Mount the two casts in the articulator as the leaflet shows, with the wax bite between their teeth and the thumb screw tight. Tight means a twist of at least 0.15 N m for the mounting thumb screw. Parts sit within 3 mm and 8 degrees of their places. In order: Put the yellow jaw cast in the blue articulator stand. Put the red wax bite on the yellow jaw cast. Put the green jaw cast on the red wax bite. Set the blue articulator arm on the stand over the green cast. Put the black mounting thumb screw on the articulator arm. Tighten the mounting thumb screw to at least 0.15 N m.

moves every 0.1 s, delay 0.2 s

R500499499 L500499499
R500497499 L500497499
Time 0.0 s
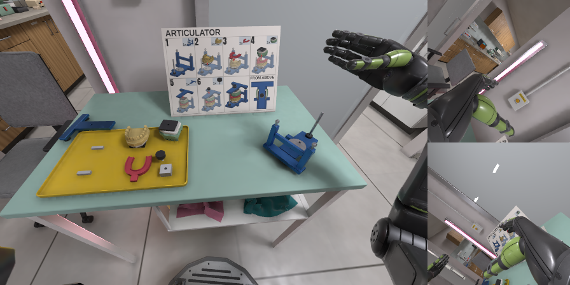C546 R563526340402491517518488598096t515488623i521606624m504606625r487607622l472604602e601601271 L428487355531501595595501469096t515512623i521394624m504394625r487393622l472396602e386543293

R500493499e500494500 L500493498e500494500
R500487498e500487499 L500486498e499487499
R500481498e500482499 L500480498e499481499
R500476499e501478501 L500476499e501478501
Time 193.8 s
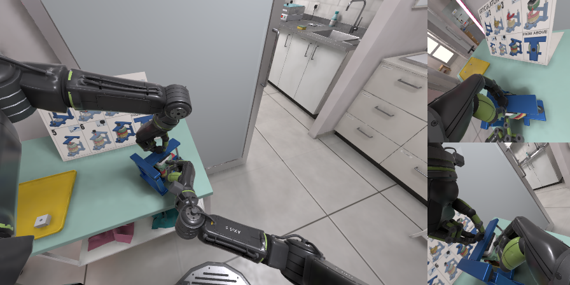C546 R460615336421520558559500581000t521544581i517548624m506544574r490540566l478539560e553623266 L453601344500600500599500484020t515470624i524434625m507436625r490458556l478458551e413530310

L500503499500547499500
Ri498509502 L500502499501553499500e464500476
Ri498509502 L500502499501554499500
Ri498507502 L501502499500554499500e456508466
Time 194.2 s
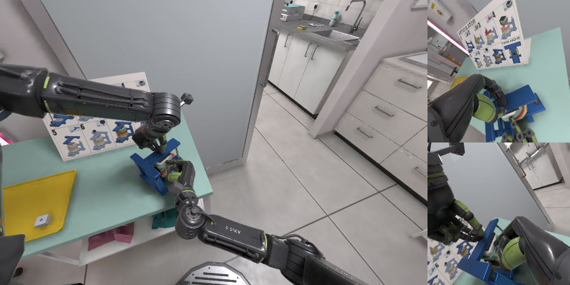C546 R460615336421520558559500581000t521544581i517549625m506544574r490540566l478539560e553623267 L452601345500600500581500441020t515470624i524434625m507437625r490458556l478458551e405528305

Ri498506502 L501502499500554500500
L501502499501551500500e466512466
Ri498508502 L501501499501548499500
Ri499506501 L501502499500543499500
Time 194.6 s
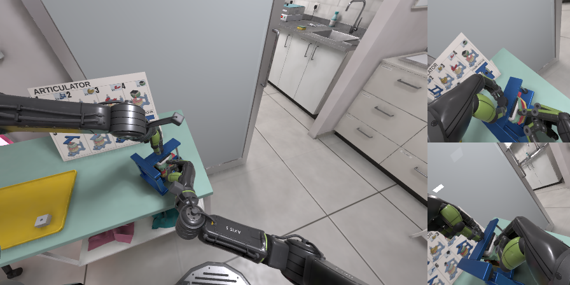C546 R460615336421520558559500581000t521544581i517550625m506544574r490540566l478539560e553623267 L452602345500600499514499401020t515470624i524434625m506436625r490458556l478458551e388531292

Ri499505501 L501502499501537499500
L501501500501533499500
Ri498507502 L501501500500532499500
L500502501500532500500e496517500
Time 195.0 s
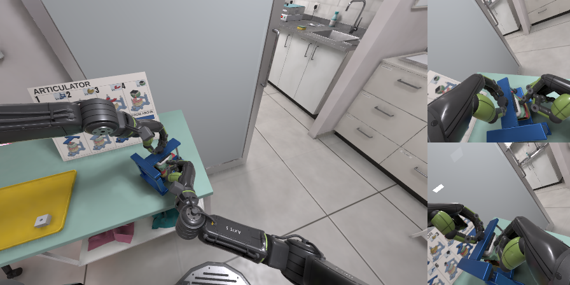C546 R460615336421520558559500581000t521544581i517548625m506544574r490540566l478539560e554623267 L452602345499600500452500412020t515470624i524434625m506437625r490458556l478458551e379534282

L500501501501533500500e498523504
L500502501501535500500e501525508
Ri499505501 L500502501500540500500e507528516
L500502501500545500500
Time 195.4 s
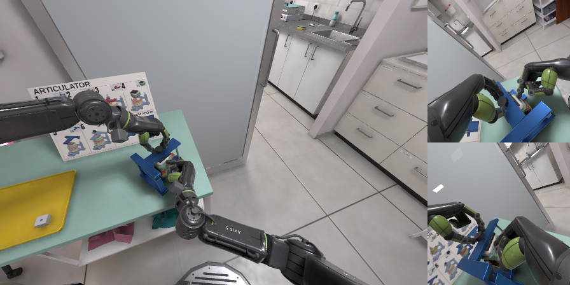C546 R460615336421520558559500581000t521544581i517549625m506544574r490540566l478539560e553623267 L452602345499600500417499444020t516471624i524434625m507437625r490458556l478458551e378540282

L500503501500549500500
L500503500500552500500
L501503500500553500500
Ri499504501 L501503500500552501500
